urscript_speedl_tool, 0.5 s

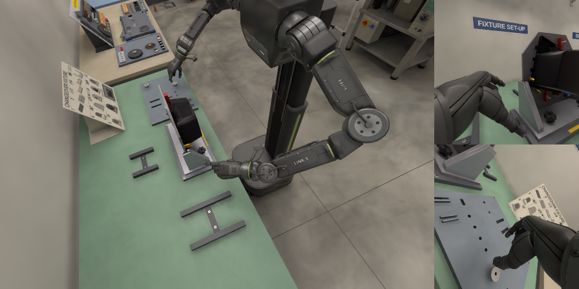R -319 715 979, -21 98 5, -70 -12 -70, 30, tips 13 10 105, 13 68 106, 5 37 63, -8 34 56, -17 33 50. L -72 668 381, -55 62 56, 83 45 32, 61, tips 13 11 103, 13 -89 104, 6 -37 63, -8 -34 55, -18 -33 50. Base. Camera 1701, -9 82 57, 99 11 0

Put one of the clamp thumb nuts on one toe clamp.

speedl(in_tool([-0.080, -0.028, 0.095, 0.19, 0.26, 0.23]), a=5) # right
rq_move(159) # right
set_thumb([0.000, 0.000, 0.000]) # right
set_index([0.000, 0.000, 0.000]) # right
set_middle([0.000, 0.000, 0.000]) # right
set_ring([0.000, 0.000, 0.000]) # right
set_little([0.000, 0.000, 0.000]) # right
speedl(in_tool([0.001, 0.000, 0.000, 0.00, 0.00, 0.00]), a=5) # left
rq_move(61) # left
set_thumb([0.000, 0.000, 0.000]) # left
set_index([0.000, 0.000, 0.000]) # left
set_middle([0.000, 0.000, 0.000]) # left
set_ring([0.000, 0.000, 0.000]) # left
set_little([0.000, 0.000, 0.000]) # left
set_base([0.000, 0.000, 0.000])
